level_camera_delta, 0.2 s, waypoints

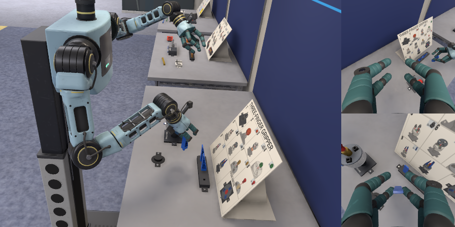R 108 671 1003, 44 80 41, 69 -1 -72, 28, tips 19 -22 131, 19 22 131, -19 14 131, -19 -15 131. L 149 417 1333, 59 64 -49, -64 0 -77, 28, tips 18 22 131, 19 -22 131, -19 -22 131, -19 22 131. Base. Camera 837, 3 50 87, 100 -6 0

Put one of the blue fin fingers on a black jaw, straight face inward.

R473487563504460499500i500501499m500487495r500513495 L500500500500500500499i500500500m500501500r500500500 B500500500
